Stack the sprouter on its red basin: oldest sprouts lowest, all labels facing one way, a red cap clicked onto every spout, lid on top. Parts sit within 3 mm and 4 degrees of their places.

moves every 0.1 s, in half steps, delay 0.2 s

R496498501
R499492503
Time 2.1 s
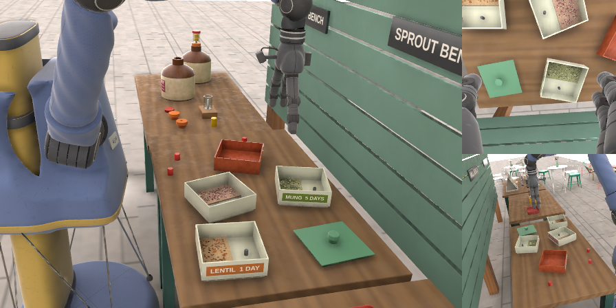C526 R537599522501600500491500600153t500408677i515590678m485590678e438519471

R499478503e504484499
R497460503e504466499
R496448501e501456497
R496446501e501456502
R498450501e503458501
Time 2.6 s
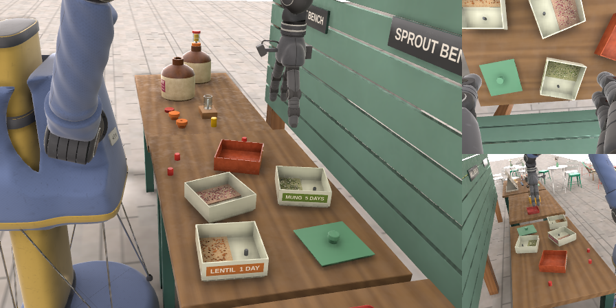C526 R537594522500600500491500600153t500408677i515590678m485590678e438515471

R499458503e507462495
R499474503e508474488
hold
R496498501
hold
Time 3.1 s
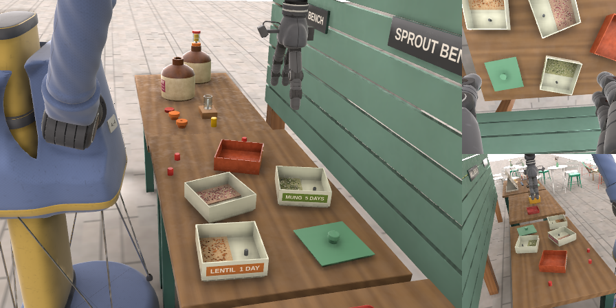C526 R537584522500600500491500600153t500408677i515590678m485590678e438505471

hold
hold
B499502501
B496509502
B491518504
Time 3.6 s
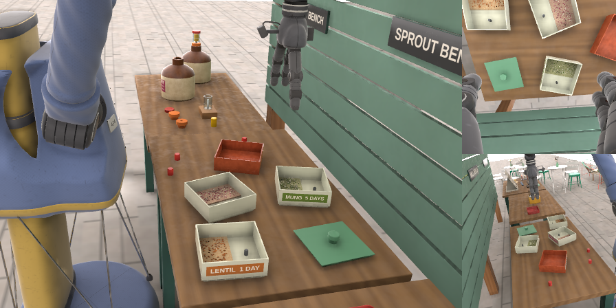C526 R537584522500600500491500600153t500408677i515590678m485590678e438504471

B487528507
B482538510
B478546512
B475551513
B472557514
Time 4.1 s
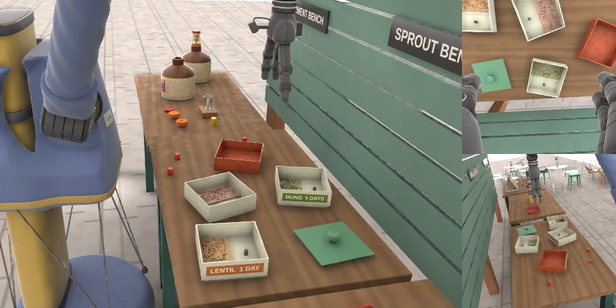C526 R531584539500600500488500599153t500408677i515590678m485590678e434504483

B470561515
B470563516
B470564517
B470562516
B471559515
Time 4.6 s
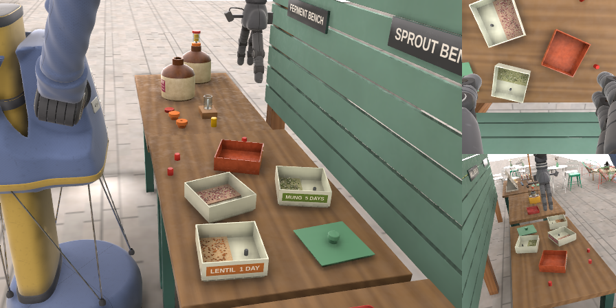C526 R515584576500600500483500599153t500408677i515590678m485590678e422504514

B474554513
B478547512
B481540510
B484532508
B489523506
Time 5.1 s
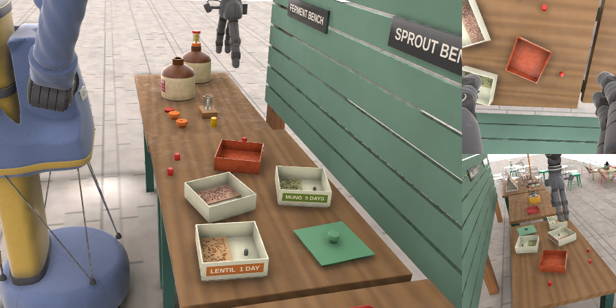C526 R500584610501600500478500598153t500408677i515590678m485590678e409504544

B494513504
hold
hold
hold
hold
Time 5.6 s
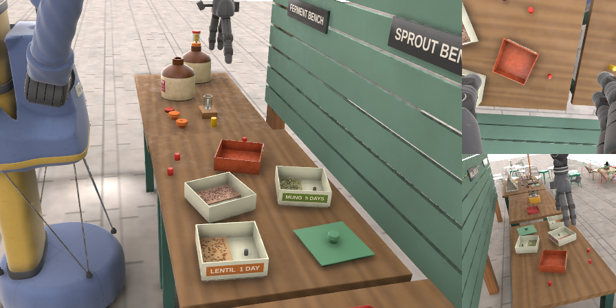C526 R495584619500600500476500597153t500408677i515590678m485590678e404505555

hold
R489508498t500508500i500492500m500492500e494502491
R484526491t500512500i500488500m500488500e485504481
R469552480502500500500t500511500i500489500m500489500e487522452
R455570475504500501500t500509499i500490499m500490499
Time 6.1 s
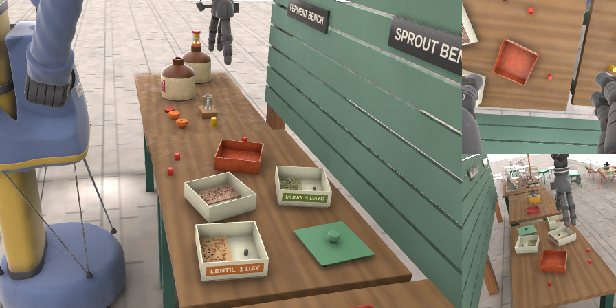C526 R494586619500600500477500597150t500413677i515585679m485585679e404504554

R443592468t500507500i500489500m500489500
R441598468504500501500t500506500i500489500m500489500
R439602469504500501500t500506500i500489500m500489500e481554418
R438600469504500501500t500507500i500489500m500489500e475548426
R435600468504500501500t500507500i500489500m500489500e482560422
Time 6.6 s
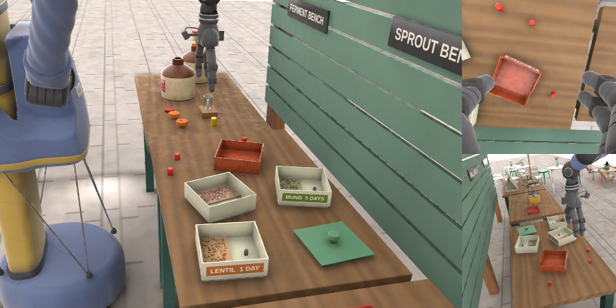C526 R482608611500600503477497597118t500427677i515567678m485567678e401515536

R439600467504500501500t500508500i500488500m500488500e491574418
R443602466504500501500t500509500i500488500m500488500e494582419
R445594467502500502500t500509500i500488500m500488500e494580428
R451580474502500502500t500509500i500488500m500488500
R459564481t500509500i500488500m500488500
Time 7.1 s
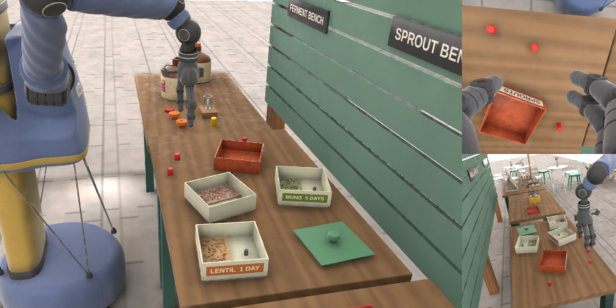C526 R467635602499600506477494597088t500439677i515549678m485549678e396530517

R473540488t500509500i500488500m500488500
R482524492500500500500t500511500i500488500m500488500
Rt500512500i500487500m500487500
Rt500512500i500494500m500494500
Rt500513500i500495500m500495500
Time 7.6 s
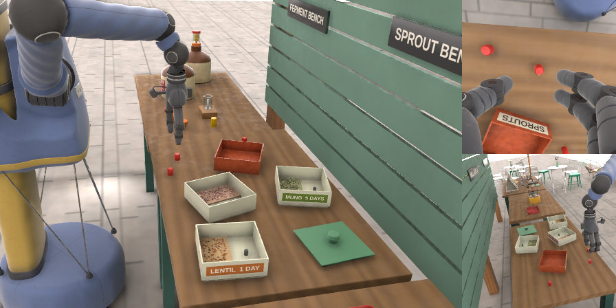C526 R460649598498600507477493597055t500454677i515531678m485531678e395543506

R498498502t500513500
Rt500503499i500496499m500496499
Rt500512496i500489497m500489497
R496496501t500504499i500497499m500497499
R495494503t500513497i500493498m500493498
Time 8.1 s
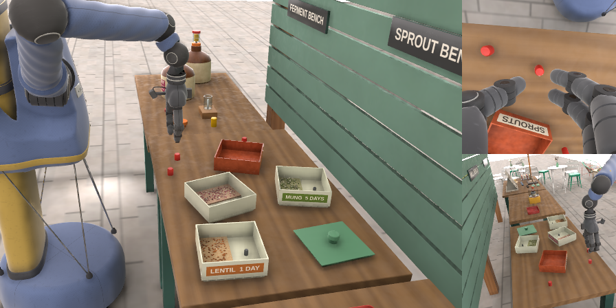C526 R460649598498600507477493597032t500470677i515523678m485523678e395543506

Rt500499502i500506502m500506502
hold
hold
R500508500i500502500m500502500
R500522502
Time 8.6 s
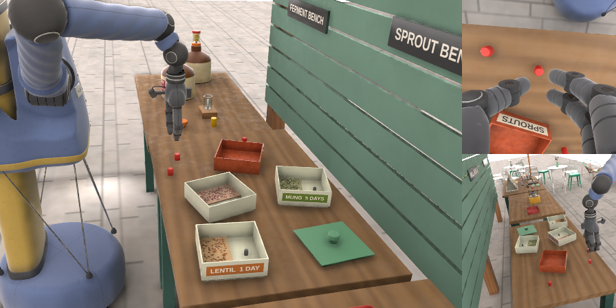C526 R459649598498600507477493597025t500476676i515523678m485523678e395543506

R500546502
R503562503502500500500
R500566502
R498556502
R497538503
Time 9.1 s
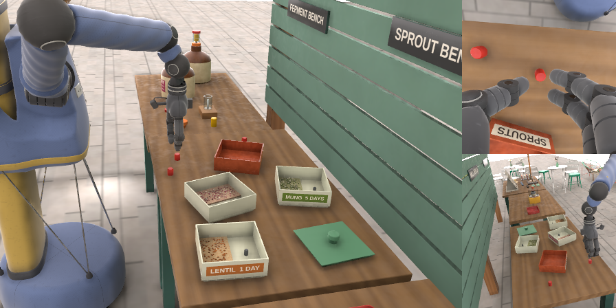C526 R460659598498600508477492597027t500475677i515524678m485524678e399546506

R498522502
R498508500
hold
hold
R498498502
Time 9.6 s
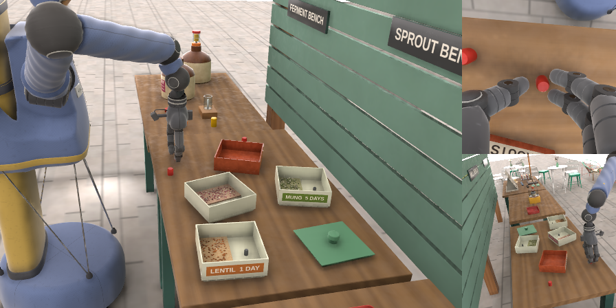C526 R460668598498600508476492597027t500475677i515524678m485524678e403551505

Rt500505500i500496500m500496500
R500498502i500495500m500495500
R501498504t500505500i500495500m500495500
Rt500505500i500495500m500495500
Rt500505500i500495500m500495500
